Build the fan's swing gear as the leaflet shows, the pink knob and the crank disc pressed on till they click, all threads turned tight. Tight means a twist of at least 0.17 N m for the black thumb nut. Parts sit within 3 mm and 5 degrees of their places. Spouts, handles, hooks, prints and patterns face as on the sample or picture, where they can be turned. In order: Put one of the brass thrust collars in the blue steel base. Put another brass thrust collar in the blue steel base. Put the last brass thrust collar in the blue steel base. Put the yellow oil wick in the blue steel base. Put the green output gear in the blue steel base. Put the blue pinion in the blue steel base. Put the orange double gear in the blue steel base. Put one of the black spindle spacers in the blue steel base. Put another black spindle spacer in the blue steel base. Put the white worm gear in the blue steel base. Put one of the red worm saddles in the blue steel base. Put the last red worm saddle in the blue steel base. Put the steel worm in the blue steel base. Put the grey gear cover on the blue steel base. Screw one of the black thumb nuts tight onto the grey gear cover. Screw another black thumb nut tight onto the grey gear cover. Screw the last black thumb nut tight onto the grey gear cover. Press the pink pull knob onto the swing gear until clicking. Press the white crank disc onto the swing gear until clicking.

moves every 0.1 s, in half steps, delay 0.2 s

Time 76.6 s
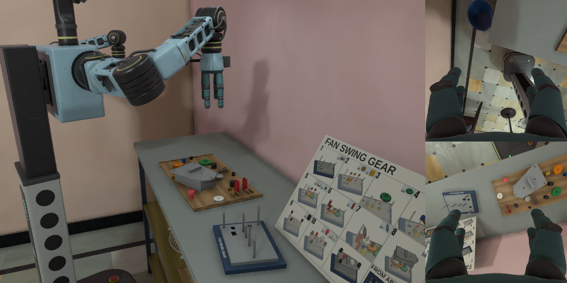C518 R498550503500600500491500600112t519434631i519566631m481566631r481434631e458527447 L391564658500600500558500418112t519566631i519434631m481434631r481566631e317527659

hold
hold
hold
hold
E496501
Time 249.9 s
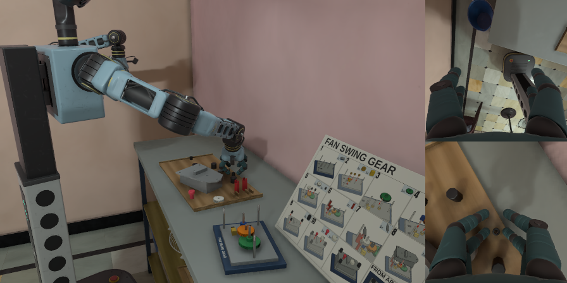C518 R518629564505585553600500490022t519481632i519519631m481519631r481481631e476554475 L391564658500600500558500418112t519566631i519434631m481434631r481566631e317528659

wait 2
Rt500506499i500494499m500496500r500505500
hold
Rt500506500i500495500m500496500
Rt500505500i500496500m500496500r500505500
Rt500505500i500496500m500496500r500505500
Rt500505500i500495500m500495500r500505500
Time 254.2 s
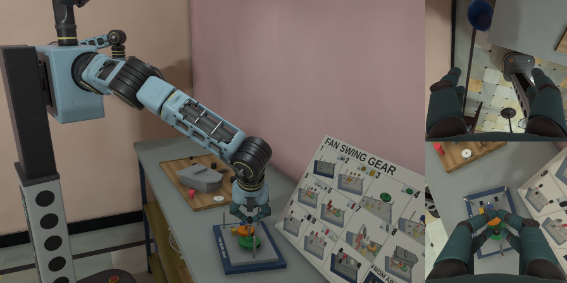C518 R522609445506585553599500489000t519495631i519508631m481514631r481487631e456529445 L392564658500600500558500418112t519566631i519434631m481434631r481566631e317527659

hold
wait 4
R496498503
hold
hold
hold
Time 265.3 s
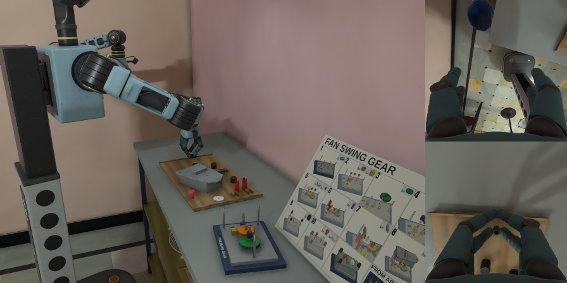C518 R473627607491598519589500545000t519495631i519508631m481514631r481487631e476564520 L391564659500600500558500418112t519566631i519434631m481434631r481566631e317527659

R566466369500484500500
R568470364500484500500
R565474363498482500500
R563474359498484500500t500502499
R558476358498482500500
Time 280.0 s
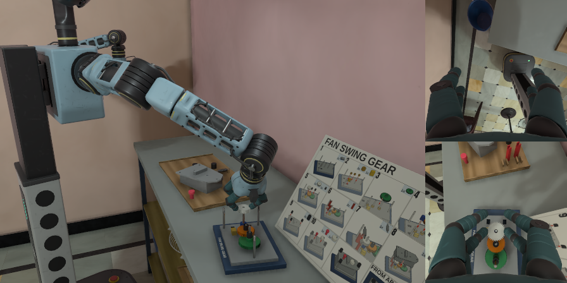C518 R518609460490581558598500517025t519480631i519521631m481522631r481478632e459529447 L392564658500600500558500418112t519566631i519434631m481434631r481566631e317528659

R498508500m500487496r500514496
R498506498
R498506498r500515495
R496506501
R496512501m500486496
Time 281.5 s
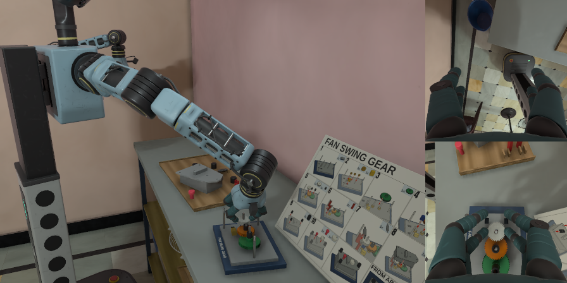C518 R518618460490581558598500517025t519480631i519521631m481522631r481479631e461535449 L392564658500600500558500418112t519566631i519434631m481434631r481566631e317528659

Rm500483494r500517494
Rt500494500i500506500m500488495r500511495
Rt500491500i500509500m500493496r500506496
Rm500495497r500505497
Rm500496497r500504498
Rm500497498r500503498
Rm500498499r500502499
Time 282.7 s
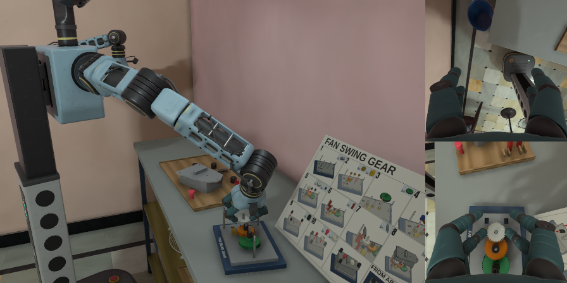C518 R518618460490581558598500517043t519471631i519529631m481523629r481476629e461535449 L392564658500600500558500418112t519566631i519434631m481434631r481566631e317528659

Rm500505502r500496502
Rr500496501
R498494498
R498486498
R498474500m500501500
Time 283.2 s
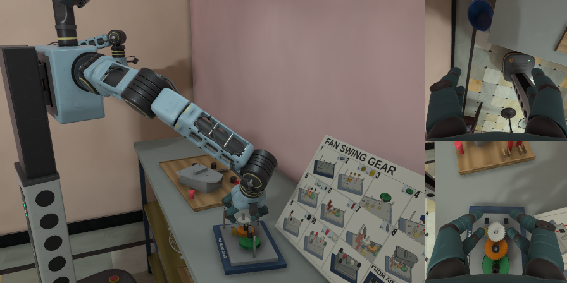C518 R518618460490581558598500517043t519471631i519529631m481528631r481472631e461535449 L392564658500600500558500418112t519566631i519434631m481434631r481566631e317528659

R498462500
R498458500
R498460500
R498470500
hold
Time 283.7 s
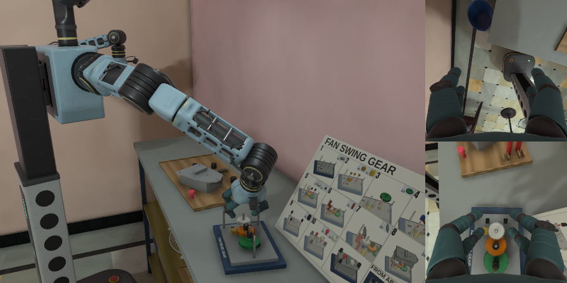C518 R518615460490581558598500517043t519471631i519529631m481529631r481471631e460532448 L392564658500600500558500418112t519566631i519434631m481434631r481566631e317528659

hold
hold
hold
R497498515496508499500t500506500i500494500m500494500r500506500
R494500534489518498500i500490500m500490500r500510500
R491500563479536498500t500506500i500495500m500494500r500505500
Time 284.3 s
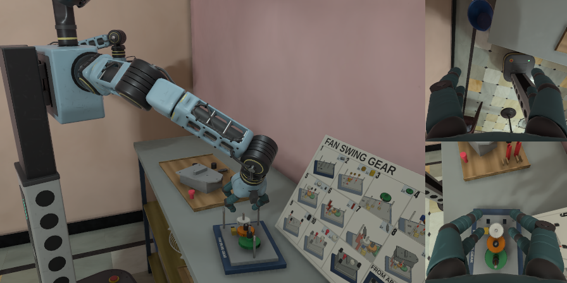C518 R518610460490581558598500517043t519471631i519529631m481530631r481471631e459530447 L392564658500600500558500418112t519566631i519434631m481434631r481566631e317528659

R488502592471552499500t500506500i500495500m500494500r500505500
R484500617466564502500t500503499i500497499m500496499r500503499
R483500633462572505500t500504499i500494499m500494499r500506499
R484500643461574509500i500498499m500497499r500502499
R486504651463576510500t500503499i500496499m500496499r500503499e540482532
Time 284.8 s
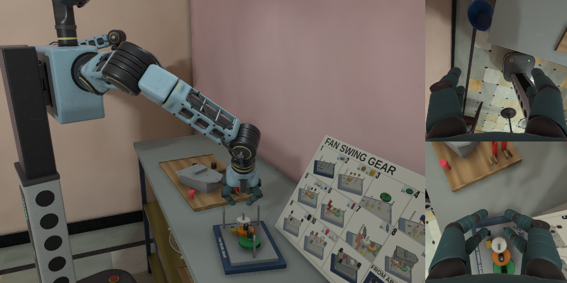C518 R517611472502589546600501492026t519479631i519521631m481520631r481479631e453519444 L391564658500600500558500418112t519566631i519434631m481434631r481566631e317528659

R486508655466576514500t500501500i500498500m500498500r500501500e556534531
R488512654467576518500t500499501i500501501m500502501r500499501
R496512641469576518500
R503512621473576517500
R506512592478564514500
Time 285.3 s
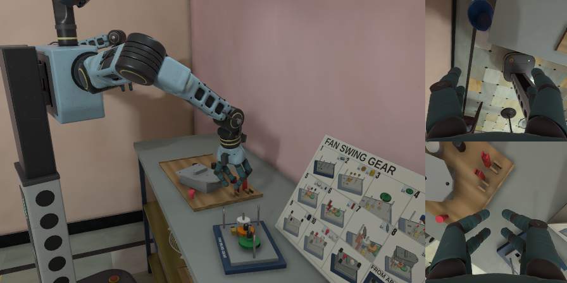C518 R514614501508598517584503446019t519482631i519517630m481517631r481482630e461519450 L391564658500600500558500418112t519566631i519434631m481434631r481566631e317527659

R504514568486546511500
R500510545
R498506523496510503500
hold
hold
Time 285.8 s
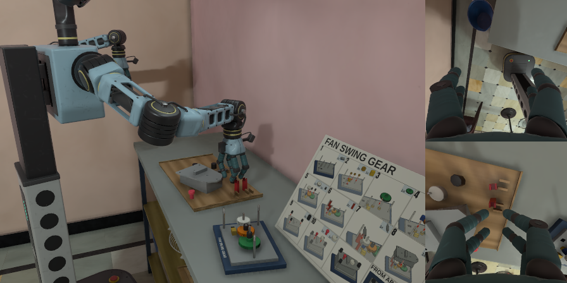C518 R514616519501600501558501419022t519481631i519519631m481519631r481481631e466556460 L392564658500600500558500418112t519566631i519434631m481434631r481566631e317527659

R498500498500500500500
hold
hold
R498510500500496500500
R498520498500494500500
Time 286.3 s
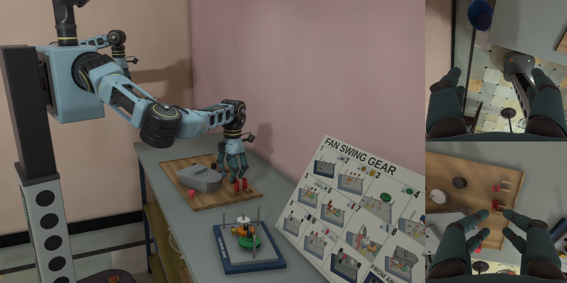C518 R514617521500600500556500417022t519481631i519519631m481519631r481481631e466557461 L391564658500600500558500418112t519566631i519434631m481434631r481566631e317527659

R498528498500494500500
R498530498
R498524498
R498518500
R498510500
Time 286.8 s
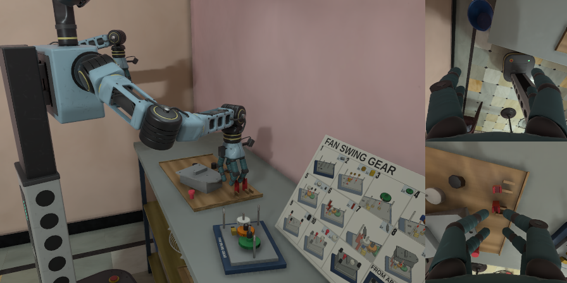C518 R514621521500600500558500419022t519481631i519519631m481519631r481481631e466558462 L391564658500600500558500418112t519566631i519434631m481434631r481566631e317527659

hold
hold
hold
Rt500506500i500495500m500495500r500504500
hold
Rt500506500i500495500m500494500r500504500
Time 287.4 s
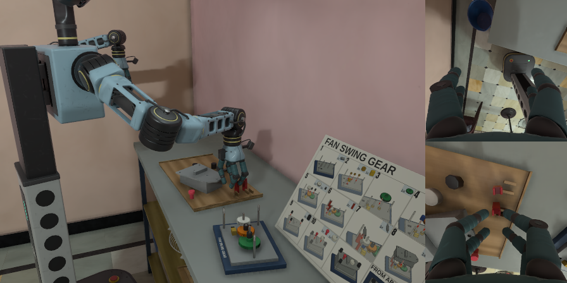C518 R514623521500600500558500419022t519481631i519519631m481519631r481481631e465559462 L391564658500600500558500418112t519566631i519434631m481434631r481566631e317527659

Rt500506500i500495500m500494500r500504500
Rt500501500i500499500m500494500r500504500
Rm500494500r500504501
Ri500500499m500494500r500504500
Rm500495500r500505500
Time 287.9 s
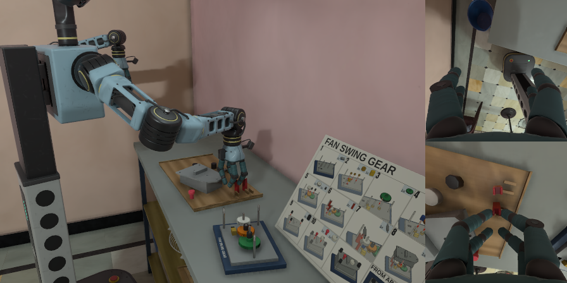C518 R514623521500600500558500419011t519488632i519515632m481511631r481486631e465559462 L391564658500600500558500418112t519566631i519434631m481434631r481566631e317527659

Rr500506500
Rr500505500
Rt500502499i500498499m500498499r500502499
Rt500506498i500493498m500492497r500506497
Rt500508497i500489496m500488494r500509495
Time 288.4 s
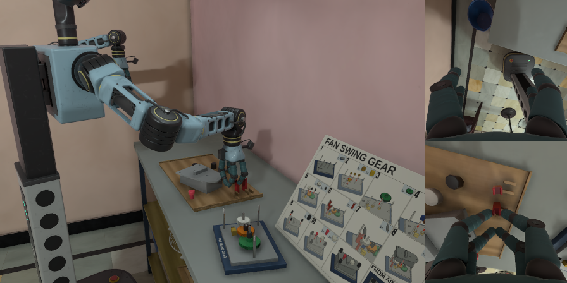C518 R514623521500600500558500419012t519487632i519516631m481506632r481492632e465559462 L391564658500600500558500418112t519566631i519434631m481434631r481566631e317527659

hold
R498498498
R498488498r500509496
R497474494
R497450480500504500500
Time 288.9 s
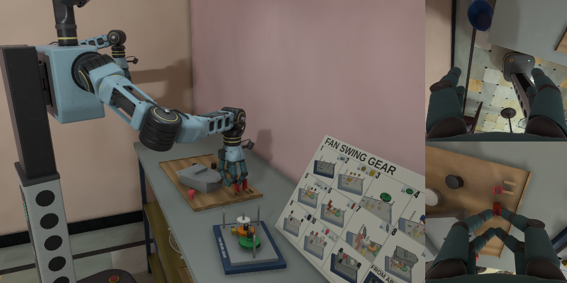C518 R514623521500600500558500419009t519489631i519515631m481504631r481492631e465559462 L391564658500600500558500418112t519566631i519434631m481434631r481566631e317527659

R493434461500508500500
R491428426500516500500
R486434397500524500500
R481448379500528500500e484262454 Le504500499
R480462372500530500500e479256485
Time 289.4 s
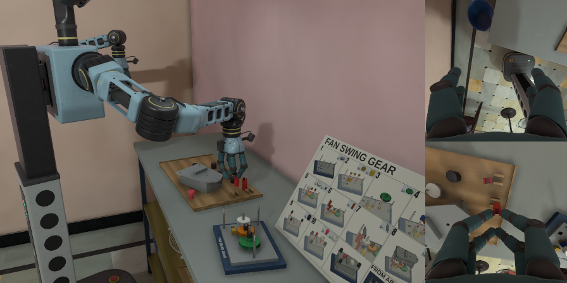C518 R513613513500600500554500416009t519489631i519515631m481504631r481492631e465551457 L392564658500600500558500418112t519566631i519434631m481434631r481566631e317527659

R480476363500532500500e466302504
R483486355500536500500e456360506
R484498352500536500500
R483510355500534500500
R484528363500532500500
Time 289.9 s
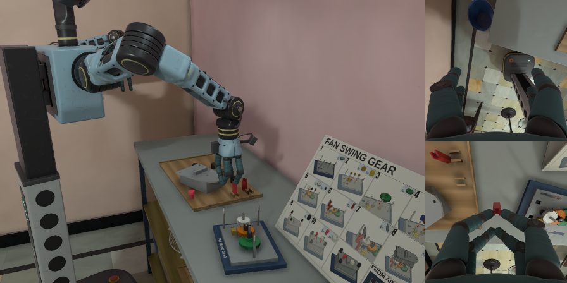C518 R510608488500600500536500407009t519489631i519515631m481504631r481492631e459511451 L391564658500600500558500418112t519566631i519434631m481434631r481566631e317528659

R485542377498528500500
R488548409498522500500
R490546443
R495532472
hold
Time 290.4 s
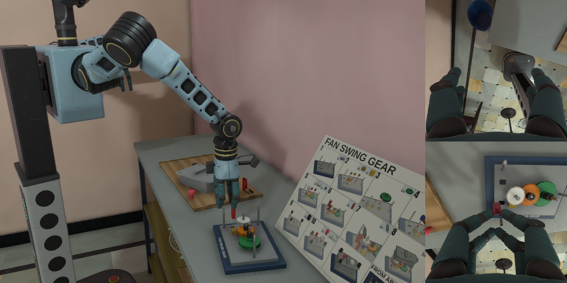C518 R507613465500600501517501402009t519489631i519515631m481504631r481492631e454505450 L391564658500600500558500418112t519566631i519434631m481434631r481566631e317528659

hold
hold
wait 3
R498502500500502500500
R498506502
R498508502
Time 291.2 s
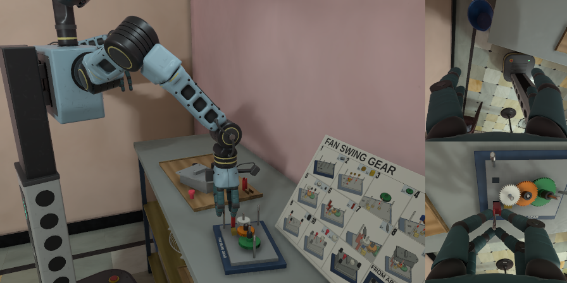C518 R507618461500600500515500401009t519489631i519515631m481504631r481492631e455507449 L392564658500600500558500418112t519566631i519434631m481434631r481566631e317528659

R498508500
R498506500
R498506500
R498506500
R498508500
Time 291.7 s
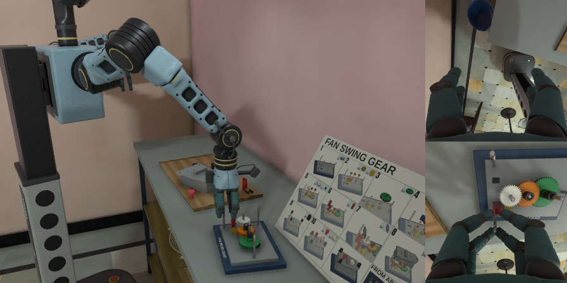C518 R507619462500600500514500401009t519489631i519515631m481504631r481492631e455509449 L392564658500600500558500418112t519566631i519434631m481434631r481566631e317528659

hold
hold
hold
hold
R498502500
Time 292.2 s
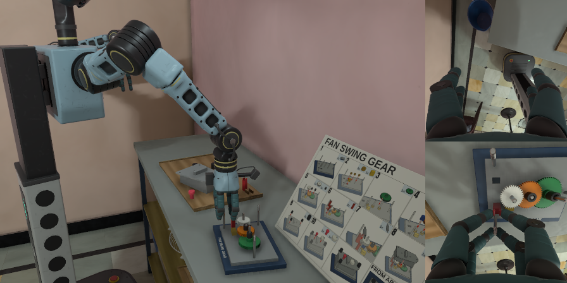C518 R507621462500600500514500401009t519489631i519515631m481504631r481492631e456510449 L392564658500600500558500418112t519566631i519434631m481434631r481566631e317528659

R498506500
R498508500
hold
hold
hold
hold
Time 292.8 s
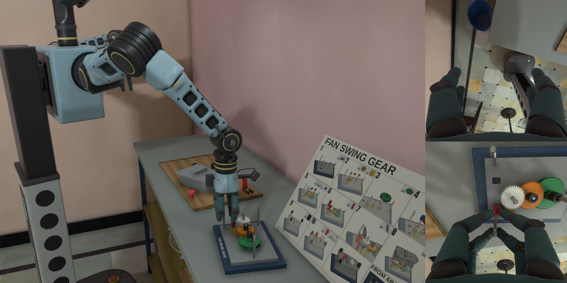C518 R507622462500600500514500401009t519489631i519515631m481504631r481492631e456510449 L392564658500600500558500418112t519566631i519434631m481434631r481566631e317528659

Rt500503499i500494498m500495498r500505498
R498500498t499500500i500499500m500499500r500499500
Rt500498500i500502500m500502500r500498500
Rt500496500i500504500m500504500r500496500
Rt500493500i500507500m500512500r500492500
Rm500512500
Rt500498500i500501500r500494500
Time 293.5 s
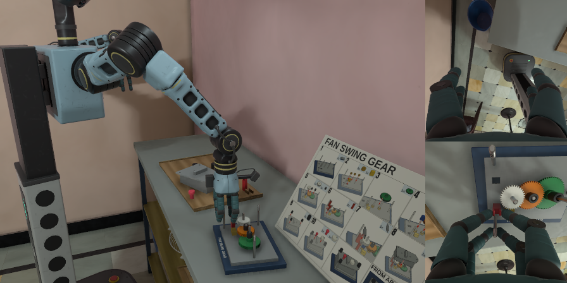C518 R507622462500600500514500401013t518487631i519516631m481506631r481490631e456511449 L392564658500600500558500418112t519566631i519434631m481434631r481566631e317528659

Ri500497500
R498494500
R498486500
R498472500
R498458500
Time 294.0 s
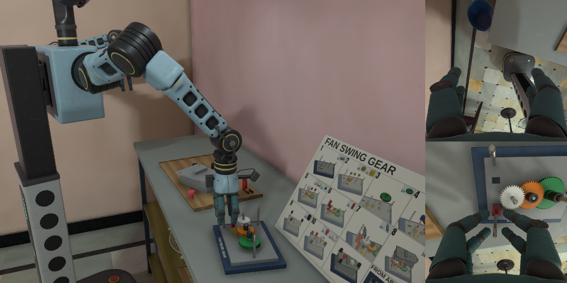C518 R507622462500600500514500401020t518482631i519519631m481518631r481482631e456511449 L392564658500600500558500418112t519566631i519434631m481434631r481566631e317528659

R498452500
R496456501
R498468500
hold
R498492500
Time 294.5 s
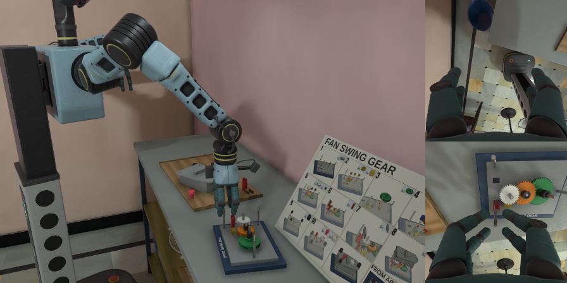C518 R507615462500600500514500401019t518482631i519518631m481518631r481482631e454506449 L391564658500600500558500418112t519566631i519434631m481434631r481566631e317528659

hold
R498498498
hold
R498496500t500499500i500501500m500501500r500499500
R501486508500498500500
R506476523500494498500
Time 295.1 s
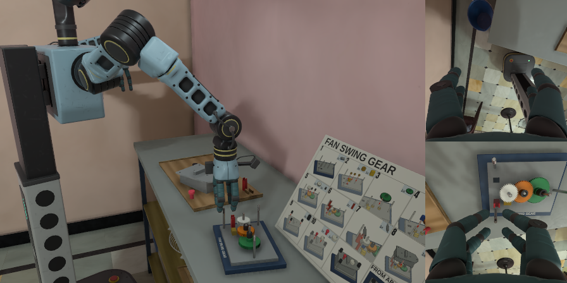C518 R507613462500600500514500401019t518482631i519518631m481518631r481482631e453504449 L392564658500600500558500418112t519566631i519434631m481434631r481566631e317528659

R518468554500488498500
R527468587500482498500
R536474613502476498500
R541482631502472498500
R545492638502470498500e548578506
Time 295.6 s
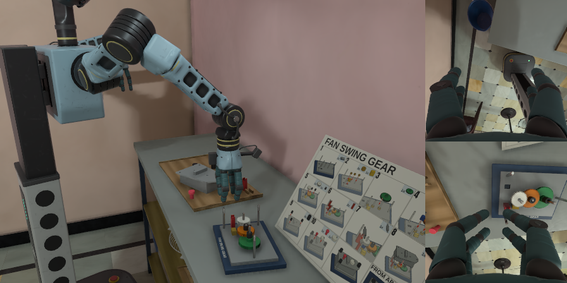C518 R510608471501600500521499402021t518481631i519519631m481519631r481481631e454504450 L391564658500600500558500418112t519566631i519434631m481434631r481566631e317528659

R543500641501468496500
R541504629503472495500
R538506611503476495500e518726509
R538508599503480495500
R540514611503478495500
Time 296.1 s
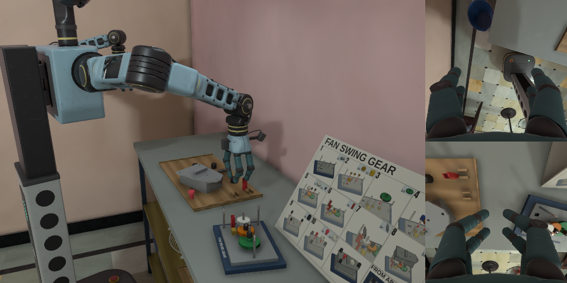C518 R518607499502600500542500409021t518481631i519519631m481519631r481481631e463522451 L392564658500600500558500418112t519566631i519434631m481434631r481566631e317528659

R539522629501474496500
R541528639501472496500
R537532628501472496500
R527534597501478496500
R515532562
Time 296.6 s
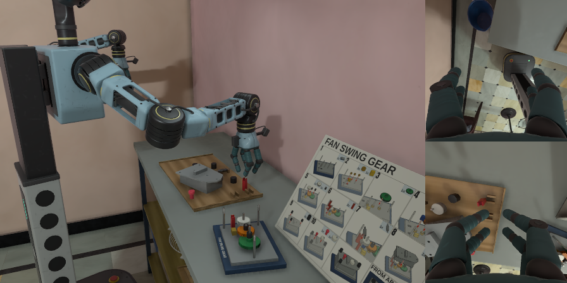C518 R527612521503600503555501416021t518481631i519519631m481519631r481481631e468558464 L392564658500600500558500418112t519566631i519434631m481434631r481566631e317528659

R507522531501492496500
hold
hold
hold
hold
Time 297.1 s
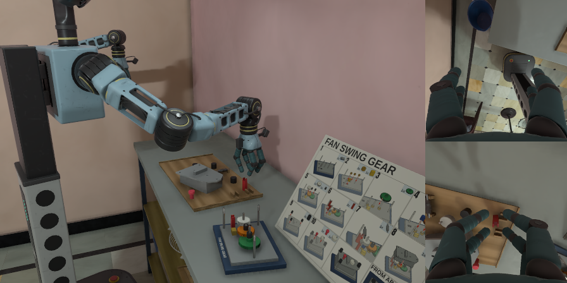C518 R530617531504600503561500421021t518481631i519519631m481519631r481481631e472565476 L391564658500600500558500418112t519566631i519434631m481434631r481566631e317528659

hold
R496510501500496500500
R494522501500494500500
R494530501
R496530499
R498524498
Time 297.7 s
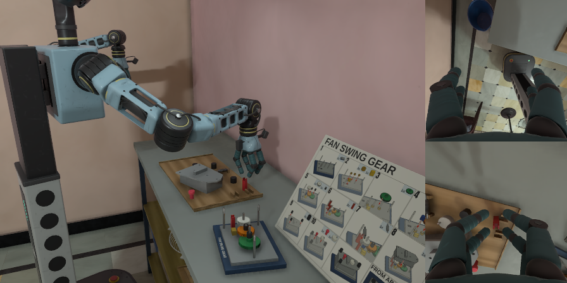C518 R529619531504600503563500422021t518481631i519519631m481519631r481481631e472565477 L391564658500600500558500418112t519566631i519434631m481434631r481566631e317528659

R500518498
hold
hold
hold
hold
